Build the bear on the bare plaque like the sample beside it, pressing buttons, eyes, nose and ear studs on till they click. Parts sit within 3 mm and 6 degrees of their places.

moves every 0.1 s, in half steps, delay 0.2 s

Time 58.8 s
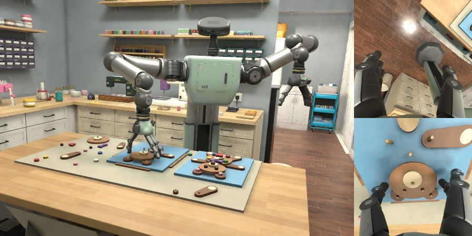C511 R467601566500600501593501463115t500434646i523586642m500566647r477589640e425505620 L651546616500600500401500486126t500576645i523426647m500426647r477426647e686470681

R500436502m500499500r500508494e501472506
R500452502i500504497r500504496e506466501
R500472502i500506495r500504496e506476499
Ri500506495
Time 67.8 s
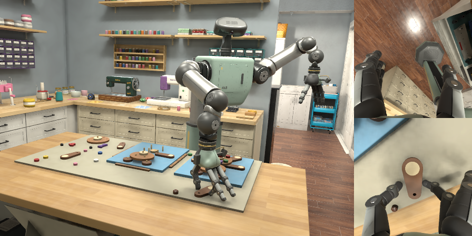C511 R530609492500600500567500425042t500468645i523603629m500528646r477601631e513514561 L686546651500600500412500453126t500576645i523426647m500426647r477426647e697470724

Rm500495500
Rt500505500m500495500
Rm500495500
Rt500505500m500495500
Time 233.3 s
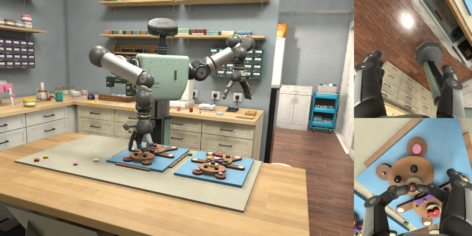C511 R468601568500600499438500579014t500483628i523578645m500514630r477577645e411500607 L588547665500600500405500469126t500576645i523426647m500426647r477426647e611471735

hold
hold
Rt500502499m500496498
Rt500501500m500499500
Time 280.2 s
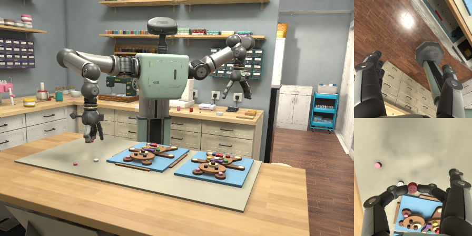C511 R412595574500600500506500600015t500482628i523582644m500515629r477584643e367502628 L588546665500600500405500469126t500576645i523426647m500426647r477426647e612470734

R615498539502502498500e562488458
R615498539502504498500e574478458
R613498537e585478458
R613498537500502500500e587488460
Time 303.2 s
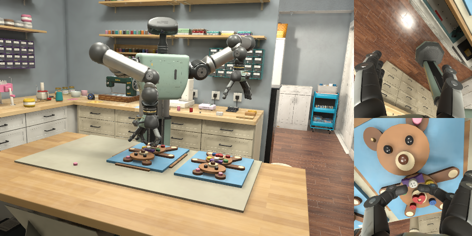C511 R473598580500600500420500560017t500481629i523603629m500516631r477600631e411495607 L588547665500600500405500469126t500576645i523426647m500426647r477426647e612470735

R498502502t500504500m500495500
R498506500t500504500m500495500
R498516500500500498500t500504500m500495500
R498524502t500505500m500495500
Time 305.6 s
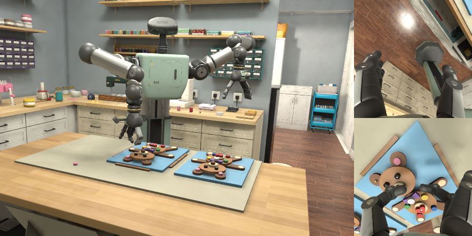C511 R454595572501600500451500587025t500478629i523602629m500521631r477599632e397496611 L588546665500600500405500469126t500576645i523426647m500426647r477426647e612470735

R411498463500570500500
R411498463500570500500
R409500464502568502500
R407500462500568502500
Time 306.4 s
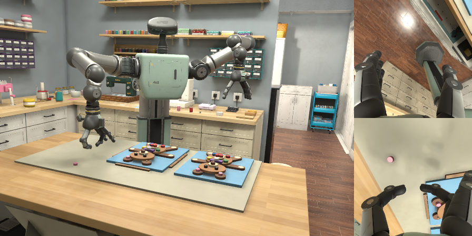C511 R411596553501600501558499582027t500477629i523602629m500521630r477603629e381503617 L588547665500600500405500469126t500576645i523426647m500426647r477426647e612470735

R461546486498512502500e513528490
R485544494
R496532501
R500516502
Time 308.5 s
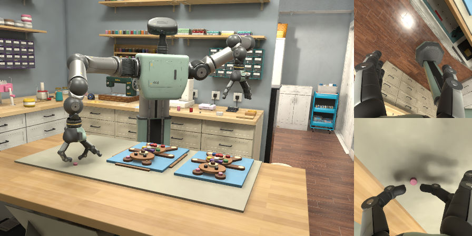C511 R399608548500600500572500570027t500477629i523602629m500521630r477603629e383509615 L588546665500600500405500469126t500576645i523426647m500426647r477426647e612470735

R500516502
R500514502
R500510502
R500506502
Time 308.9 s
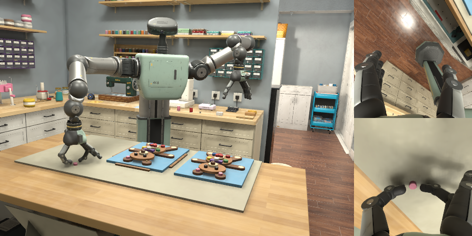C511 R399611549500600500572500569027t500477629i523602629m500521630r477603629e383511615 L588546665500600500405500469126t500576645i523426647m500426647r477426647e612470735

R500504502
hold
hold
hold
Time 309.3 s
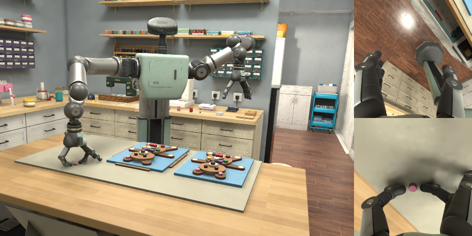C511 R399613549500600500572500570027t500477629i523602629m500521630r477603629e383512615 L588546665500600500405500469126t500576645i523426647m500426647r477426647e612470735

Rt500504500m500497500
Rt500505500m500495500
hold
Rt500504500m500495500
Rm500496500
Rt500503500m500496500
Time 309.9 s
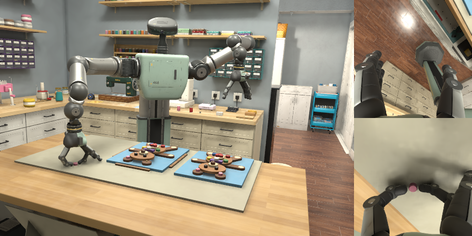C511 R399613548500600500572500569021t500480629i523602629m500518630r477603629e383512615 L588546665500600500405500469126t500576645i523426647m500426647r477426647e612470735

Rt500503500m500496500
Rt500504500m500495500
Rt500502499i500499501m500496498r500499501
Rt500505496i500496503m500491494r500494505
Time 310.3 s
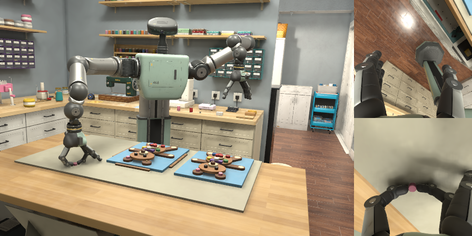C511 R399613548500600500572500569015t500482629i523602629m500514630r477603629e383512615 L588546665500600500405500469126t500576645i523426647m500426647r477426647e612470735

Rt500508495i500493506m500486491
Ri500493505r500494505
Rt500508496i500494505m500487493r500494505
Ri500494505r500494505
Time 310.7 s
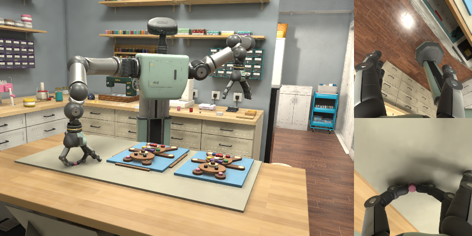C511 R399613549500600500572500570012t500483628i523601631m500512629r477600631e383512615 L588546665500600500405500469126t500576645i523426647m500426647r477426647e612470735

Ri500494505r500494505
Rt500508496r500494505
Ri500492506r500494505
Ri500507493r500506495
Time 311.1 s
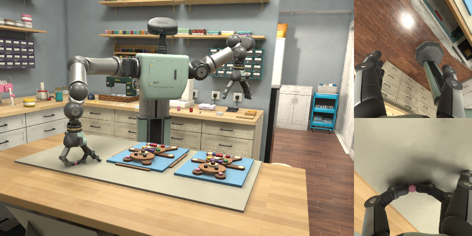C511 R399613549501600501572499570012t500483628i523598633m500512629r477598633e383512615 L588546665500600500405500469126t500576645i523426647m500426647r477426647e612470735

Ri500508493r500504497
hold
Ri500501500r500503497
Rm500490495r500504496
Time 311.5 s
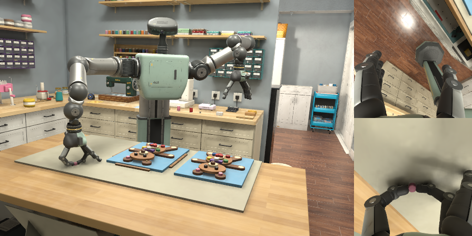C511 R399613549500600501572499569012t500483628i523603629m500512629r477600631e383512615 L588547665500600500405500469126t500576645i523426647m500426647r477426647e612470735

Ri500498501m500491496r500505495
hold
hold
hold
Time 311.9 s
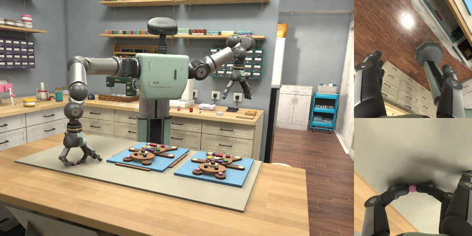C511 R399613549500600500572500570011t500484628i523601630m500513630r477604627e383512615 L588546665500600500405500469126t500576645i523426647m500426647r477426647e612470735

Ri500503497r500497503
Ri500504497m500493497
hold
Ri500504496
R500490502i500501499
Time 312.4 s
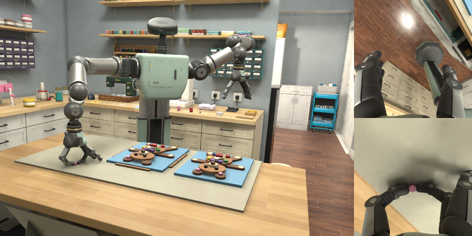C511 R399613549500600500572500569012t500484628i523601631m500513630r477604628e383512615 L588546665500600500405500469126t500576645i523426647m500426647r477426647e612470735

R501472504i500498502
R500448502
R502426502
R525418504500502500500
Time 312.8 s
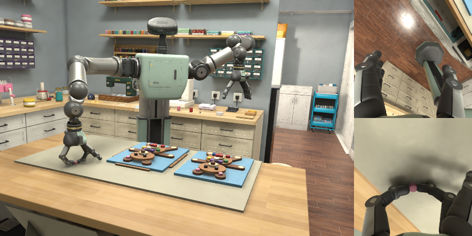C511 R399609549500600500572500569012t500485627i523603629m500514631r477603629e382509616 L588546665500600500405500469126t500576645i523426647m500426647r477426647e612470735

R559424505500508500500
R590444504500512500500e540468482
R608470505502516500500e557468475
R614488506502518500500
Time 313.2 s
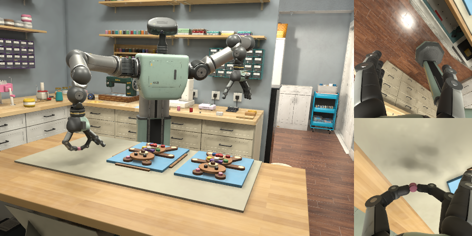C511 R405595549500600500574500567012t500485627i523602630m500514631r477603629e382504616 L587546665500600500405500469126t500576645i523426647m500426647r477426647e612470735

R616496506500520500500
R614500506500522500500e573490474
R614498506500522500500e581490475
R616496504500520498500e583502477
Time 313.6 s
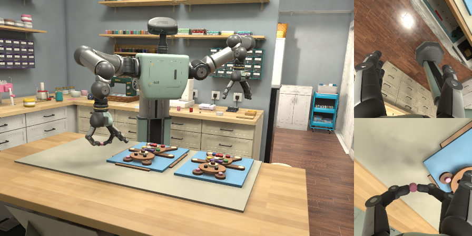C511 R433591550500600500583500555012t500485627i523601630m500514631r477603629e398499610 L588547665500600500405500469126t500576645i523426647m500426647r477426647e612470735

R616502506500520498500e586506480
R608508505500518500500e591502486
R602518504500516500500e593508489
R580532504500512500500e576524492
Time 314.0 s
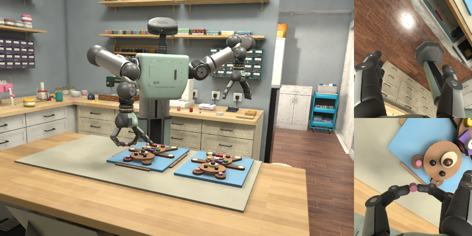C511 R455591550500600500590500543012t500485627i523601630m500514631r477603629e411498607 L588547665500600500405500469126t500576645i523426647m500426647r477426647e612470735

R549544502500506498500
R523548503500504498500
R507542503
R498526502
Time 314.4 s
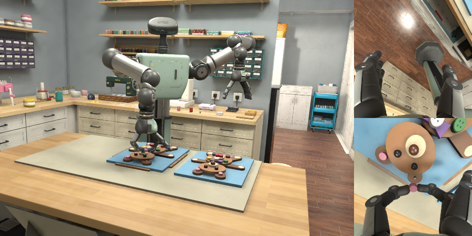C511 R473598551500600500594500535012t500485627i523601630m500514631r477603629e427502605 L588547665500600500405500469126t500576645i523426647m500426647r477426647e612470735

R496510503
hold
R498498502
hold
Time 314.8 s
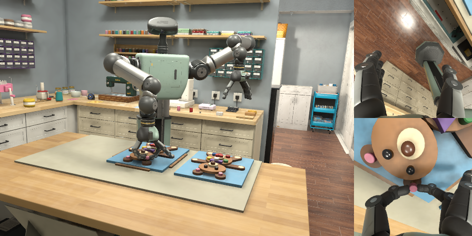C511 R474605551500600500594500534012t500485627i523601630m500514631r477603629e429507605 L588547665500600500405500469126t500576645i523426647m500426647r477426647e612470735

hold
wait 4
R496500503
R494504501
R494506501
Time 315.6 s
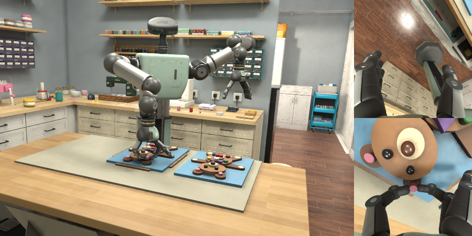C511 R474605551500600500594500534012t500485627i523601630m500514631r477603629e429507605 L588547665500600500405500469126t500576645i523426647m500426647r477426647e612470735

R496504501
R496504503
R498504502
R498504502
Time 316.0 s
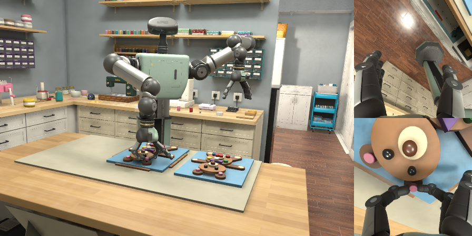C511 R473606551500600500594500534012t500485627i523601630m500514631r477603629e428507605 L588547665500600500405500469126t500576645i523426647m500426647r477426647e612470735

R498504502
R498504502
hold
hold
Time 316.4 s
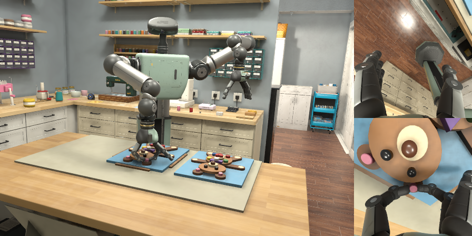C511 R474607551500600500594500534012t500485627i523601630m500514631r477603629e429508605 L588547665500600500405500469126t500576645i523426647m500426647r477426647e612470735

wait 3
R496498501
R494498501
hold
hold
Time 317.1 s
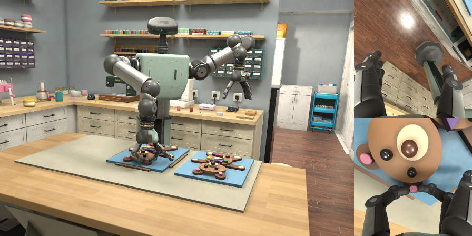C511 R473607551500600500594500534012t500485627i523601630m500515631r477603629e429508605 L588547665500600500405500469126t500576645i523426647m500426647r477426647e612470735

Rt500505498i500501499m500493497
Rt500502499m500497499
Rt500499500i500499500m500499500
Rm500500499
Rt500498500i500501499
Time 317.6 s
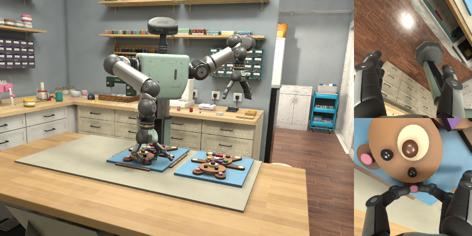C511 R473607551500600500594500534012t500486627i523601630m500516631r477603629e428508605 L588547665500600500405500469126t500576645i523426647m500426647r477426647e612470735

Rm500501500
Rt500497500m500502500
Rt500495500m500504500
Rt500496500m500504500
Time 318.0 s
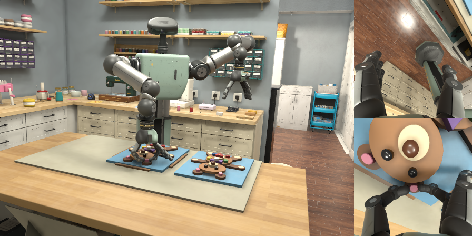C511 R473607551500600500594500534015t500484627i523598633m500517631r477603629e428508605 L588547665500600500405500469126t500576645i523426647m500426647r477426647e612470735

hold
Rm500501500
R499498504i500502498
R501496504
R499488504
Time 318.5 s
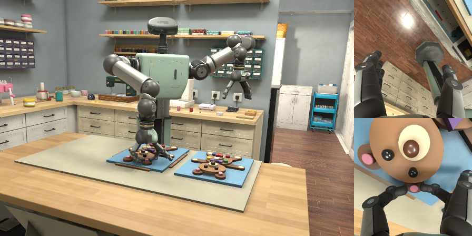C511 R473607551500600500594500534023t500480627i523599632m500521631r477603629e428508605 L588547665500600500405500469126t500576645i523426647m500426647r477426647e612470735

R499482504t500499501i500503497
R498480502i500504496m500499500
R496482503t500499502
R496488503i500503498
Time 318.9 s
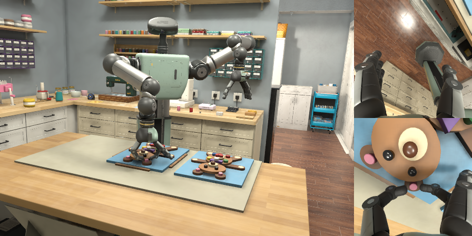C511 R473605551500600500594500534024t500480627i523598633m500521631r477603629e428507605 L588547665500600500405500469126t500576645i523426647m500426647r477426647e612470735

hold
Ri500504496
hold
Rt500501500m500498499
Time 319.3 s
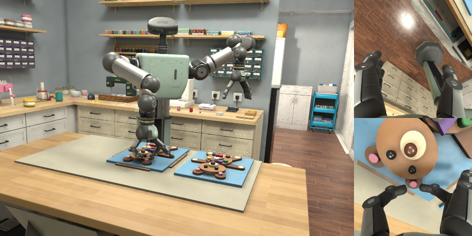C511 R473603551500600500594500534024t500479629i523600632m500520631r477603629e427506605 L588547665500600500405500469126t500576645i523426647m500426647r477426647e612470735

R498498502t500505500m500494500
R500498502
Rm500495500
Rt500503500m500494500
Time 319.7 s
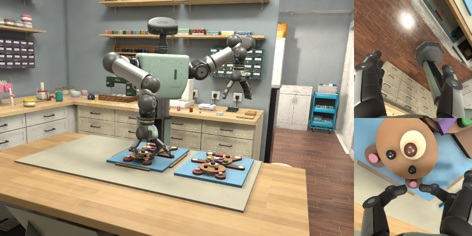C511 R473603551500600500594500534019t500481629i523602629m500517631r477603629e428506605 L588547665500600500405500469126t500576645i523426647m500426647r477426647e612470735

Rt500503500m500495500
R498500502t500503500m500495500
Rt500504500m500494500
R498502502t500504500m500494500
